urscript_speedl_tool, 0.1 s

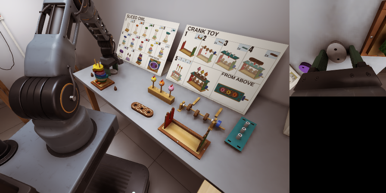R -218 465 767, 0 100 0, -49 0 -87, 60. Base. Camera 1227, -1 67 75, 100 2 0

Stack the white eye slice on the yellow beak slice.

speedl(in_tool([0.000, 0.000, 0.000, 0.00, 0.00, 0.00]), a=5)
rq_move(134)
set_base([0.000, 0.000, 0.00])
